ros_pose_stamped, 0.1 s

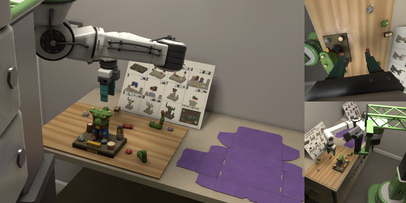R 717 -114 1023, -1 0 -100, 95 -30 -1, 59. Base. Camera -626 -253 1651, 90 -3 -43, 0 -100 7
pose: {position: {x: 0.7173, y: -0.1137, z: 1.0231}, orientation: {x: -0.806, y: -0.592, z: 0.002, w: 0.004}}
gripper: {position: 0.0590}
base: {forward: 0.0000, left: 0.0000, turn_left: 0.000}

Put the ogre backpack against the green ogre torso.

pose: {position: {x: 0.7644, y: -0.1214, z: 0.9996}, orientation: {x: -0.800, y: -0.600, z: -0.001, w: 0.000}}
base: {forward: 0.0001, left: -0.0002, turn_left: 0.000}
